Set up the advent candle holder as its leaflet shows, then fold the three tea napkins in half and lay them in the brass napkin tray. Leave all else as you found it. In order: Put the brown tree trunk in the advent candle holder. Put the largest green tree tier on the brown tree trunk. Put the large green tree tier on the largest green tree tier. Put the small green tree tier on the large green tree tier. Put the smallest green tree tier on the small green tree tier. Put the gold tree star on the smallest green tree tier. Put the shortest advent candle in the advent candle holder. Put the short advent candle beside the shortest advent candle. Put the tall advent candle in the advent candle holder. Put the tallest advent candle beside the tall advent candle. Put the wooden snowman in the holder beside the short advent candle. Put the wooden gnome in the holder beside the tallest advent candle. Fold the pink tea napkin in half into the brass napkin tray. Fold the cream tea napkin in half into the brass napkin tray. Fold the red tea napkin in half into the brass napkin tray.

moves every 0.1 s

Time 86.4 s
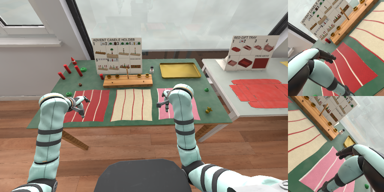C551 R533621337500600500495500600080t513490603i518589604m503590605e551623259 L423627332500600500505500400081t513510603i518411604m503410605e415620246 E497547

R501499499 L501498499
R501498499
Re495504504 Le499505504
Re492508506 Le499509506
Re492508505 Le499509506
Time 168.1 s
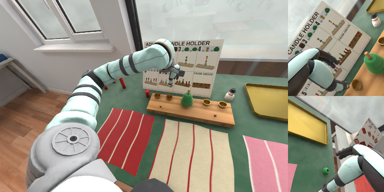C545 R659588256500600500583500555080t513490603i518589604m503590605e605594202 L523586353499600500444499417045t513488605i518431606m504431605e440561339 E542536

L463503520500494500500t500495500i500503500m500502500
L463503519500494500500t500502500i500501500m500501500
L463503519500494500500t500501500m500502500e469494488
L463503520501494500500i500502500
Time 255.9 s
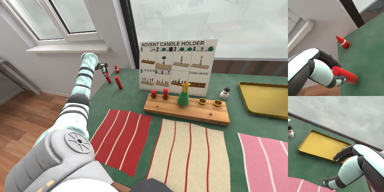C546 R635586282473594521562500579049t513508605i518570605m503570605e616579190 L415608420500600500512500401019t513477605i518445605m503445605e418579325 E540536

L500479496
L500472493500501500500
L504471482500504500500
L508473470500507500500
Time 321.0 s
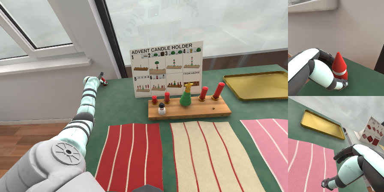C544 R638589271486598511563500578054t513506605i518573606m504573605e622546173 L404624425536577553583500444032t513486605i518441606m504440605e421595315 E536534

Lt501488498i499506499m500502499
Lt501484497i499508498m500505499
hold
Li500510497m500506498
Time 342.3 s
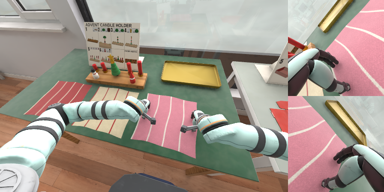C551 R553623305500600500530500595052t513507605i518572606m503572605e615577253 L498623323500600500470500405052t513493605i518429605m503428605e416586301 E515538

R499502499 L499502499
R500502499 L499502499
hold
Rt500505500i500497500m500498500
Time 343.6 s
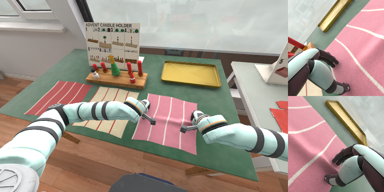C551 R553623306500600501530500595034t513517604i518562605m503566605e615578253 L498623323500600501470501405053t512494604i518429605m504428605e416587301 E515538

Rt499498500i500502500m500499500 Lt501491500i500504500m500502500
R499500499t499495500i500504500m500502500 L500500499t501483499i500510499m500505499
Rt499493500i500506500m500504500 Lt502478497i500513499m500508499
R500500499t500493501m500505501 Lt501484498i500510499
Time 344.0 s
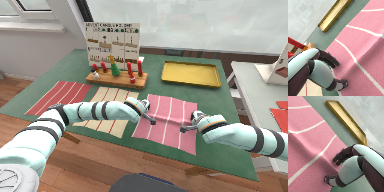C551 R553623306500600500530500595038t513515604i518565605m503565605e615578253 L498623323500600500470500405034t513481604i518437605m504432604e416587301 E515538

Rt500493501i500505501m500505501 Lt500492499m500506500
Rt500494501 Lt499499500m500505500
Ri500501500m500504500 Lt499502501
Rt500499500i500498500m500500501
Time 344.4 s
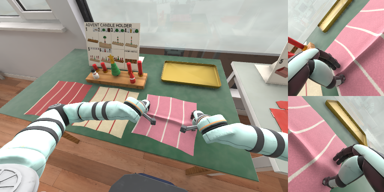C551 R553623306500600500530500595047t513510605i518569605m503569605e615577253 L498623323500600500470500405022t513475603i518442604m504438604e416587301 E515538

Rt500504499m500499500 Lt500504501i500498500m500500501
Rt501514498i500493499m500495499 Lt500509501i500494501m500497501
Rt501523495i500487498m500492498 Lt500512501i500492501m500495501
Rt501522495i500486498m500491499 Lt500511501i500493501
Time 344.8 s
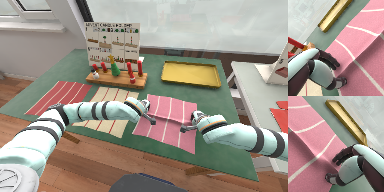C551 R553623305500600500530500595031t513520603i518563605m503565604e615578253 L498623323500600500470500405030t513480604i518438605m504437605e416587301 E515538

Rt501512498i500492499m500493500 Lt500510501i500494501m500495501
Rt500501501m500495501 Lt500508500i500495500m500496500
Rt499496503i500500501 Lt500507500m499496500
Rt499496502 Lt500501500i500499500m499500500
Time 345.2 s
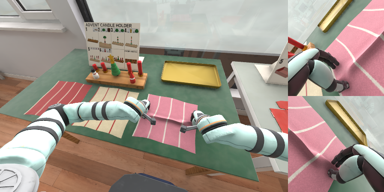C551 R553623306500600500530500595015t513529603i518556604m503558605e615578253 L498623323500600500470500405044t513490604i518433605m503433605e416587301 E515538

Rt500495501i500502500m500499500 Lt500491500i500505500m500502500
Rt500491501i500505500m500503500 Lt501481497i500512498m500506499
Rt500487502i500508501m500506501 Lt502472493i500517496m500509498
Rt499488501m500506501 Li499514497m500508499
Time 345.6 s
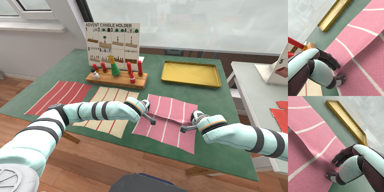C551 R553623305500600500530500595026t513522604i518561605m503561605e615578253 L498624323500600500470500405014t514470601i518447603m503440604e416587301 E515538

Rt499488501i500505501m500506501 Lt501490498i500506500
Rt499490500i500504500 Lt499502502i500500501
Rt500492500i500504500m500504500 Lt499507504i500498502m500502501
Rt500499500i500501500m500500501
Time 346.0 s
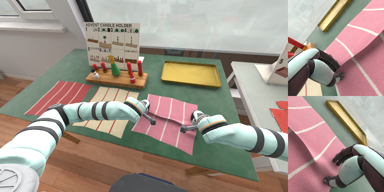C551 R553623305500600500530500595039t512512604i518564605m503564605e615577253 L498623323500600500470500405010t514468602i517448604m503443604e416587301 E515538

Rt501508500i500496500m500499500 Lt499506502i500497501m500500501
Rt501519497i500490498m500495499 Lt499509502i500494501m500498501
Rt502527493i499484496m500492498 Lt499512502i500491501m500496501
Rt502524493i499486496m500492498 Lt500511501i500491501m500495501
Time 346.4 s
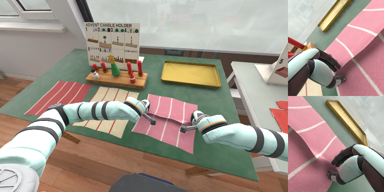C551 R553623305500600500530500595018t513527602i518555603m503560604e615578253 L498623323500600500470500405019t513475604i517444605m503442605e416587301 E515538

Rt501511497i500493499 Lt500509501i501492501
Rt500498502i500501502m500497501 Lt500508500i501494500m500496500
Rt499494503m500499501 Lt500506500i501495500m500496500
Rt499494503i500502501m500500501 Lt500501500i500500501m500501500
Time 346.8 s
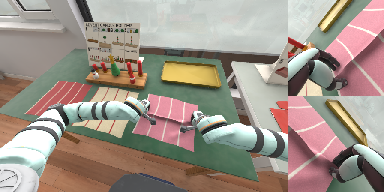C551 R553624305500600500530500595006t514533601i517550604m503555604e615578253 L498623323500600500470500405033t513484604i518437605m503438605e416587301 E515538

Rt499493502i500503501m500501501 Lt501491499i500505500
Rt500491502i501506501m500503501 Lt501481496i499512498m500506499
Rt500489502i501508501m500504501 Lt502473492i499517495m500508498
Rt500490502i501508501m500504501 Lt502481494i499514496
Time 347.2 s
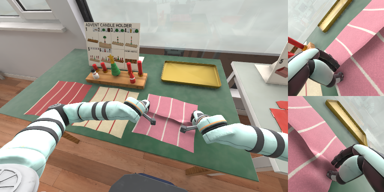C551 R553623305500600500530500595018t513525603i518555604m503557604e615578253 L498624323500600500470500405004t514464600i517450603m503444604e416587301 E515538

Rt500491501i500507501m500504501 Lt500494499i500505499
Rt500492501i500505501m500503501 Lt500503502i500500501m500501501
Rt500492501m500503501 Lt499505502i500499501
Rt500498501i500501501m500500501 Lt499505502
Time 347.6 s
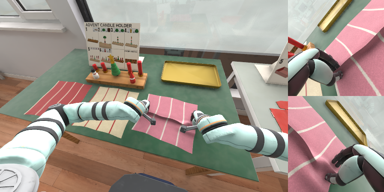C551 R553623305500600500530500595028t513519604i518560605m503559605e615577253 L498623323500600500470500405005t514466601i517450604m503446604e416587301 E515538

Rt500504500i500498500m500499500 Lt499505502i500497501
Rt501516497i500491498m500496499 Lt499508502i501496501m500498501
Rt502525492i499485495m500492497 Lt500510502i501494501m500497501
Rt502524492i499486496 Lt500509502
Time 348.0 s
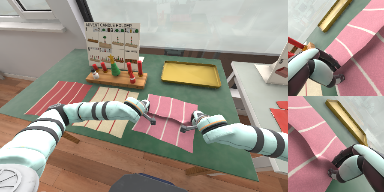C551 R553624305500600500530500595003t514536601i517549603m503554604e615578253 L498623323500600500470500405015t513473603i518446604m503446604e416587301 E515538

Rt501511496i500493498m500495499 Lt500507501i500495501m500496501
Rt500500501i500500501m500499501 Lt500506501i500496501
Ri500499500 Lt500501501i500498501m500499501
Rt500498502i500500501m500500501 Lt501492499i500503500m500502500
